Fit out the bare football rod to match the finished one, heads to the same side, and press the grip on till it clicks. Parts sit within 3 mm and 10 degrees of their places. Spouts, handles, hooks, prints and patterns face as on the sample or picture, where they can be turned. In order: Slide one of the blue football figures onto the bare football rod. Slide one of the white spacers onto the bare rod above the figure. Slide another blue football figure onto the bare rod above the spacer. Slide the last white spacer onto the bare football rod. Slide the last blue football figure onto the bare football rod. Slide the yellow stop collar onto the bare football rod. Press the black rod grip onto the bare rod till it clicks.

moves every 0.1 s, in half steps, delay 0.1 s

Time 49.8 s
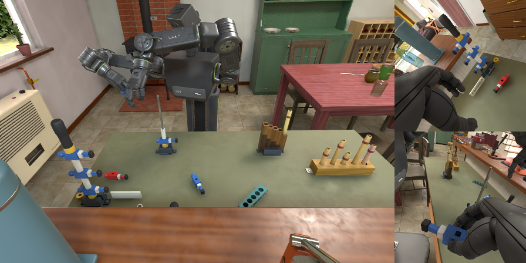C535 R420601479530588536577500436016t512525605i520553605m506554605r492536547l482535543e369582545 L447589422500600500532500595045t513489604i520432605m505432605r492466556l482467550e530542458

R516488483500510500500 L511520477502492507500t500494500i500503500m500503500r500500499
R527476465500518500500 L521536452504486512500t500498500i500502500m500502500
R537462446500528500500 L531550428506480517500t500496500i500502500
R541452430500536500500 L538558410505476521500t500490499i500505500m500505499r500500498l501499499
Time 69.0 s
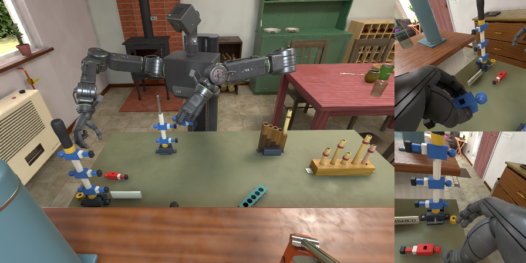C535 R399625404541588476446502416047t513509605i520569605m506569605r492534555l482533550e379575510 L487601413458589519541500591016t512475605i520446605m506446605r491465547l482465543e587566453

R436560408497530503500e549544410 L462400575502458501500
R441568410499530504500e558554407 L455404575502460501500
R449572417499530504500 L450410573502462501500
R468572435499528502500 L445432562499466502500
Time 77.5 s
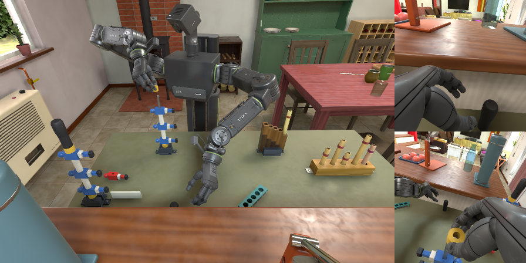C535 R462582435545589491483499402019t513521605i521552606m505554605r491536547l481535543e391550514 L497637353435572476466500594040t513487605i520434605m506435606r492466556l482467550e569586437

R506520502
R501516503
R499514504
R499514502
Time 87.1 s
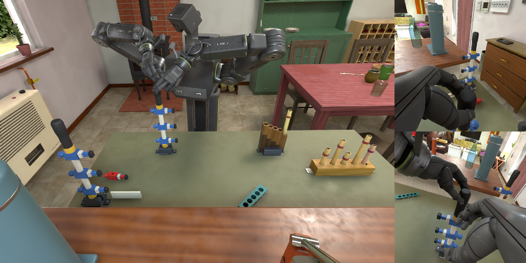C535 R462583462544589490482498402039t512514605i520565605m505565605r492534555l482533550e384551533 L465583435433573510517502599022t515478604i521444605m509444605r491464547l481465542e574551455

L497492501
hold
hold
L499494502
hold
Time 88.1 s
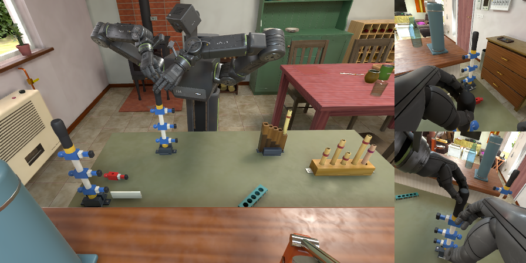C535 R462582462544589490483498402039t512514605i520565605m505565605r492534555l482533550e384551533 L465582435433574511517501599023t513479605i520443605m507444606r491464547l481465542e574551455

L506494502t500501500i500498500m501498500
L512490503t500501500i500498500m501498500
L520486499t500505499i500495499m500495499r500501501l500500501
L534476496t500509500i500490500m499490500l501502502
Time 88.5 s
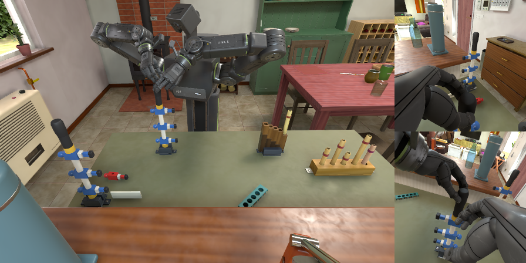C535 R462583462544589490483498402039t512514605i520565605m505565605r492534555l482533550e384551533 L466581435433574511517501599028t513482605i521441605m508442606r491464547l481465542e576551456

L548466493t500513500i499485500m498486500r500500504l500501503
L564454491t500512500i499487500m498487500r500501504l501501505e553516523
L573448490m498491500r500501506e558520527
L570448491e552520527
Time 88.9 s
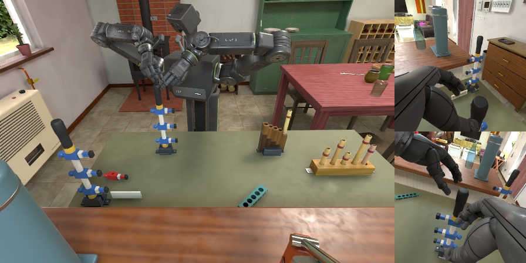C535 R462583462544589490483498402039t512514605i520565605m505565605r492534555l482533550e384551533 L473576434433574511517501599053t513493605i520427605m507428606r491465550l481466546e582553458

L563454493r500500504
L547466495r500500502l500500501
L534476496l500500501
L517486500
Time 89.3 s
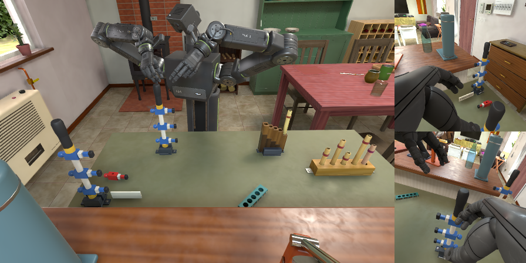C535 R462583462544589490483498402039t512514605i520565605m505565605r492534555l482533550e384551533 L485567432433574511517501599061t513497604i520424605m506424606r492466555l482467549e591557463

Ll500500501
hold
hold
hold
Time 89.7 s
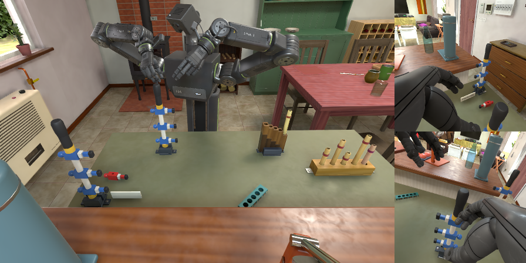C535 R462583462544589490483498402039t512514605i520565605m505565605r492534555l482533550e384551533 L487566432433574511517501599061t513497604i520424605m506424606r492466555l482467550e591558463

Ll501501500
hold
hold
hold
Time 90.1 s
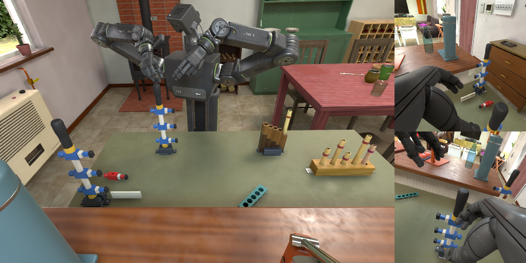C535 R462583462544589490483498402039t512514605i520565605m505565605r492534555l482533550e384551533 L487566432433574511517501599061t513497604i520424605m506424606r492466555l482467550e591558463

hold
hold
hold
hold
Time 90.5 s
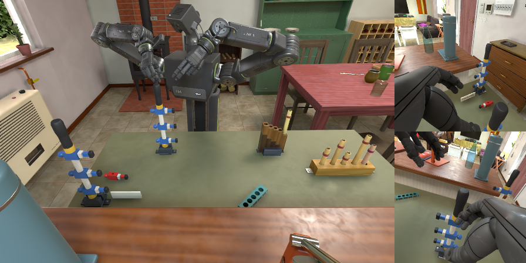C535 R462583462544589490483498402039t512514605i520565605m505565605r492534555l482533550e384551533 L487566432433574511517501599061t513497604i520424605m506424606r492466555l482467550e591558463

done
